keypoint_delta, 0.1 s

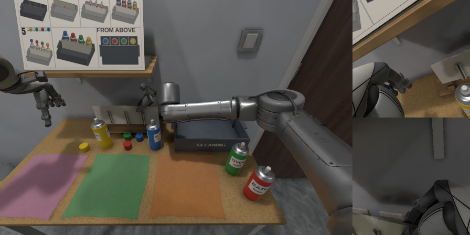R -178 390 566, -69 72 0, -1 0 100, 0, tips 17 41 133, 24 57 135, 6 55 134, -11 54 131. L -429 299 409, 0 100 0, 34 0 -94, 104, tips 9 10 133, 25 -112 135, 6 -113 135, -11 -113 131. Base. Head 0 38. Camera 543, 0 62 79, 100 0 0

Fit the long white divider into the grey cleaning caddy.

R504499498498498499498498499t502534483i496478489m499492496r500496498 L501500500499500500499499500 B500500500 E500500
